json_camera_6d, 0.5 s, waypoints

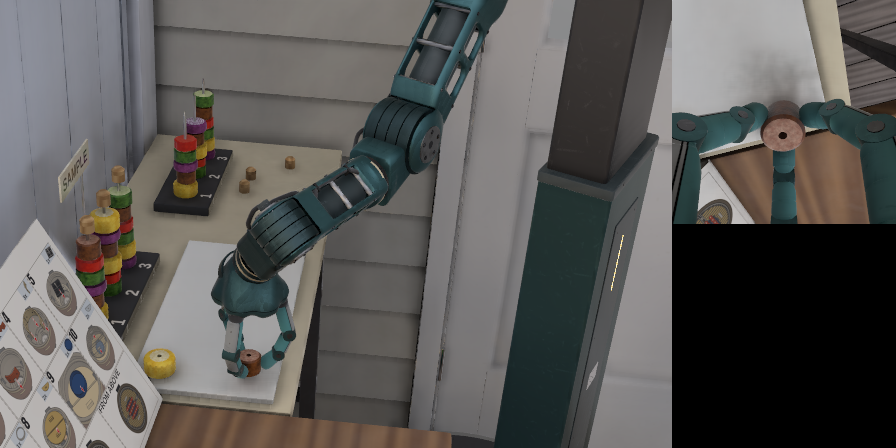R -118 183 1399, -6 87 48, 61 41 -68, 28, tips 0 -23 152, 19 11 152, -19 11 152. Base. Camera 894, 6 -87 -48
{"arm": {"position": [-0.118, 0.183, 1.399], "rotation": [0.792, -0.253, 0.555, 0.607, 0.414, -0.678], "gripper": 0.028, "thumb": [0.000, -0.023, 0.152], "index": [0.019, 0.011, 0.152], "middle": [-0.019, 0.011, 0.152]}, "base": [0.000, 0.000, 0.000]}

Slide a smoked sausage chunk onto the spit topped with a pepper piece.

{"arm": {"position": [-0.134, 0.077, 1.444], "rotation": [0.800, -0.251, 0.544, 0.597, 0.419, -0.684], "gripper": 0.013, "thumb": [0.000, -0.018, 0.150], "index": [0.012, 0.007, 0.150], "middle": [-0.013, 0.007, 0.149]}, "base": [0.000, 0.000, 0.000]}
